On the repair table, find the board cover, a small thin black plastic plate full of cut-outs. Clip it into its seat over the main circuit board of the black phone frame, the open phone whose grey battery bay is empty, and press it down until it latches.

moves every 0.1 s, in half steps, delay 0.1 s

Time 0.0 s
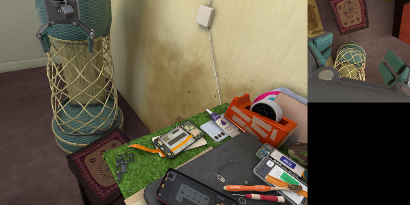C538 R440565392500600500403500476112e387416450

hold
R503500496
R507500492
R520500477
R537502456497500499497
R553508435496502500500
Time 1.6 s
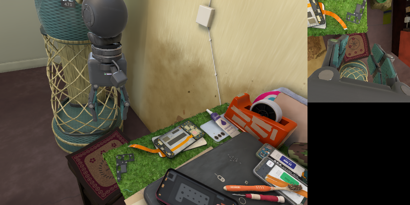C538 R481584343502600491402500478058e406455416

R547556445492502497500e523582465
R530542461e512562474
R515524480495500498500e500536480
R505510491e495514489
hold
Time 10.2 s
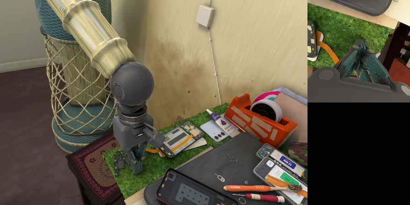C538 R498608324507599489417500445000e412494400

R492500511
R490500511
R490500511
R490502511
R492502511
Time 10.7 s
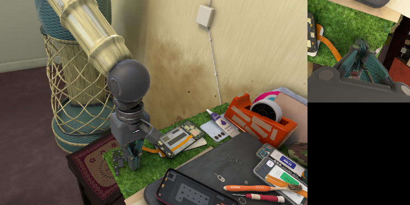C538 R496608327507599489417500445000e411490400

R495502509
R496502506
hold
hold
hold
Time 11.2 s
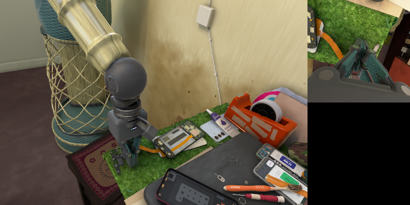C538 R494608329507599489417500445000e410488400

R500496500
R500490496
R500484480500506500500
R498484468499512498500
R498494459499516498500
R496504458498516501500
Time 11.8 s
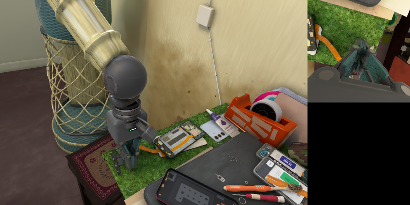C538 R494606325507599488414500449000e410489400

R496510473498512501500
R499508485
hold
R499502498
hold
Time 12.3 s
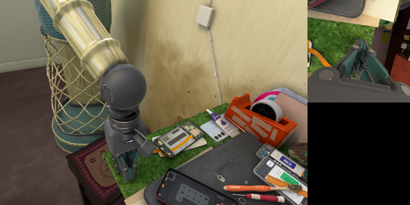C538 R494607318506599487410500456000e412495399

hold
R501502502
R501504502
R501506502
R500504500
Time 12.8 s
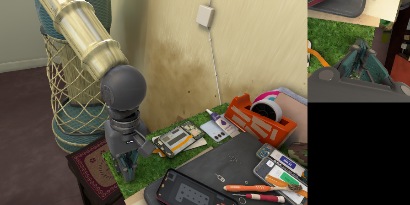C538 R494608318506599487410500456000e412495399

R499502507500496500500
R497502517500492500500
R498502523500486500500
R499502527500482500500
R500502524500482500500
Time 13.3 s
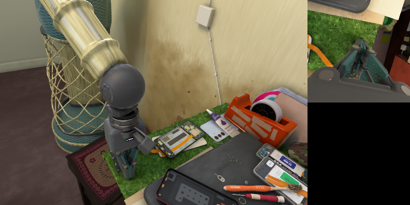C538 R493608321507599487413500451000e411493399

R500500518500486500500
R497494512503492501500
R493484514
R483476526506500504500
R474474543510502507540e480460505
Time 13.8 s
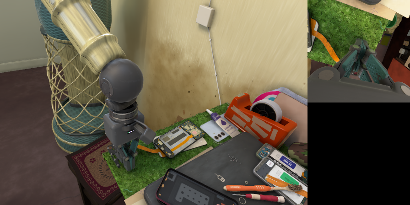C538 R492607326508599489419500442000e408488399

R465484556510504507540e478456504
R459496563511504508540
R460506561512502507533
R467512553512502507500
R476516538510502507500
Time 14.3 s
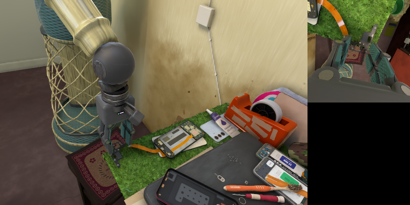C538 R483604340502600498417500444055e403477401

R484516523510502507500
R492510511
hold
hold
hold
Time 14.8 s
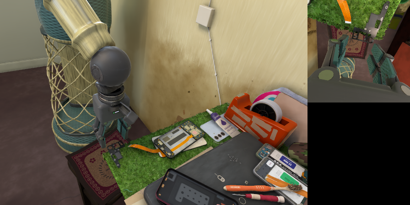C538 R480607346498600504417500445057e403477401

R499504498500498500500
R497508495500496500500
R496508495500496500500
R499508498
R501506502
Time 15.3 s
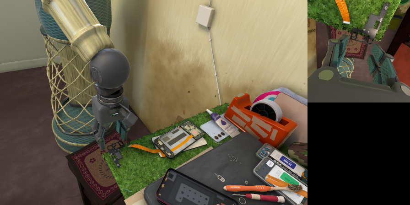C538 R479608345497600504418500443057e403478400

hold
hold
R500500500500500500486
R500500500
hold
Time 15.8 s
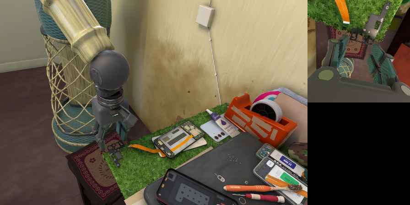C538 R479609345497600504418500443056e403479400

hold
R500498500
R500492500
R500486500
R501482502
R501482502
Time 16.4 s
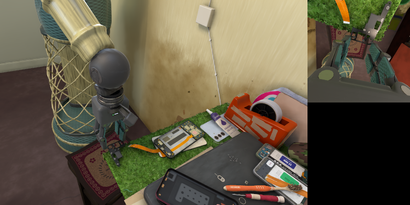C538 R479608345497600504418500443046e403478400

R500488500
hold
hold
Re496502495
Re478512482
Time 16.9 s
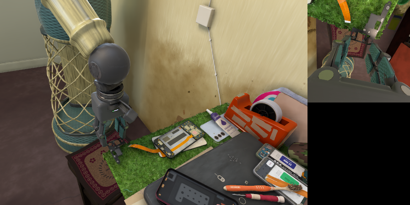C538 R479606345497600504418500443046e402476401

Re460522470
Re451530466
Re453536465
Re453538467
Re453542467
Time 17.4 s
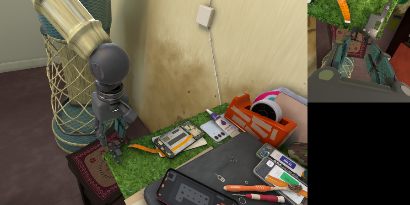C538 R479605345497600504418500443046e392482394

Re454546468
Re460550470
R501502502e459554473
Re459556475
Re463558478
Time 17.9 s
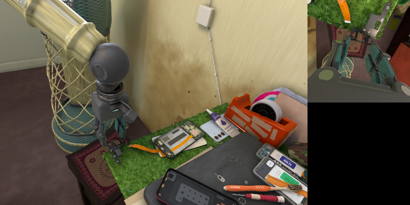C538 R479605345497600504418500443046e381495385

R500498500e467552482
R503498501e487530491
R511492506e504506500
R524484513500498500500e518494505
R538478520500496500500e528492509
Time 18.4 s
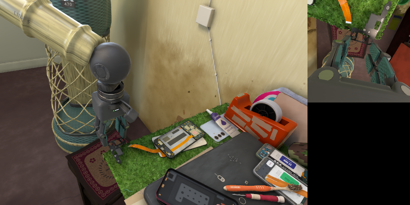C538 R480605346498600504418501443046e375505382

R552478526500496500500e545494512
R564482534498496501500e552498516
R572484535498496501500e559502518
R572488535e565504520
R572494537500496500500e561510522
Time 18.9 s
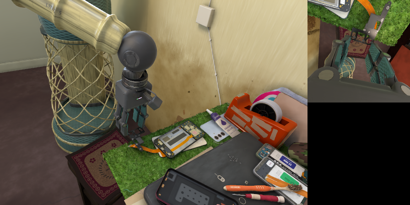C538 R495599353497600504420500440046e387504385

R572496537
R574500536499496498500
R573502534e559528523
R572504537500498500500e561534527
R572508535500496500500e566528533
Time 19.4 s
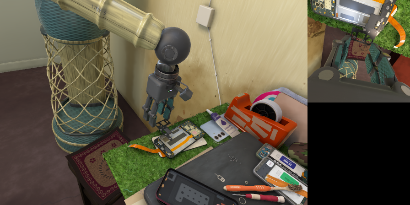C538 R515599363497600504422500438046e405508392

R572510535e564526536
R566512533499496498500
R552514526
R535512519499498498500
R520508510500498500500
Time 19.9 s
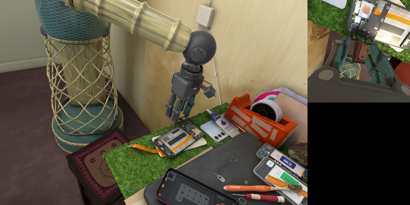C538 R532602372497600504424500435046e422516402

R508502503
R503502501
R500500500
hold
hold
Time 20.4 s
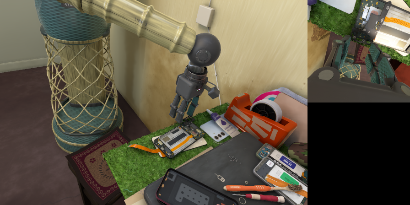C538 R535603373497600504424500435046e425517404

R500500500
R499502498
R498506496504500503500
R500510496504500505500
R502514499504500503500
R500512500
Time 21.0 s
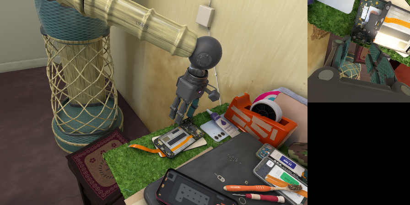C538 R535605372495600507424500435046e426519405

R499508498
hold
R500502500
R500502500500500500510
R500502500500500500509
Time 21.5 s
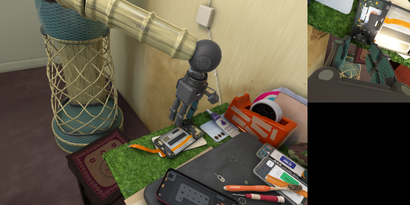C538 R535606372495600506424500435047e427521405

hold
hold
R501498502
R501496502
R500494500
R500490500
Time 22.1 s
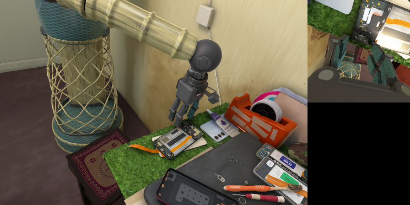C538 R535606372495600506424500435056e427521406

R498490501
R498492501
R500496500
hold
hold
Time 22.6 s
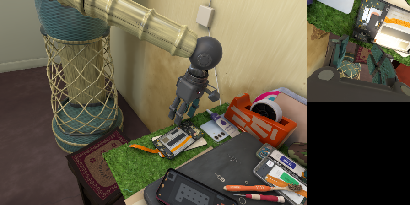C538 R535604372495600507424500435056e427519405

R504500494500500500497
R507498486499500498475
R513496476496500495500
R520494468490500493462e509510509
R523494465485498487500
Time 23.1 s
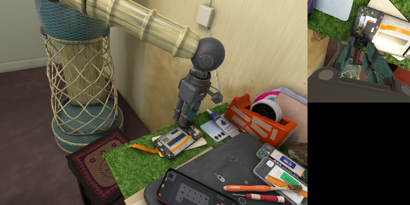C538 R537604368497600504424500435027e428520407

R522498461481498483500
R519502460475500481500
R519502465475500481500
R515504475484500485500
R508508485492500493500
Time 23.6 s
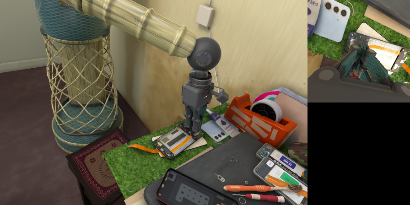C538 R543604358512598486425500434000e426518405

R504510494
R502510499
R500510500
R500514500
R500518500
